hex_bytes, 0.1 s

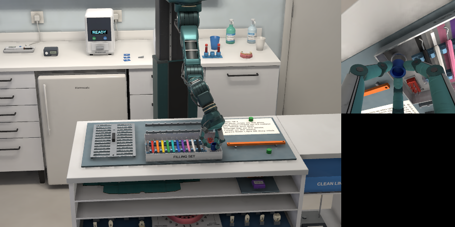R 186 1080 2089, 9 99 7, -59 -1 80, 24, tips 0 -20 151, 17 10 151, -17 10 151. Base. Camera 1139, 0 41 91, 100 0 0

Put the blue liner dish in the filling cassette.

8067FF83F800800800F0A800800800800800800800800800800800800
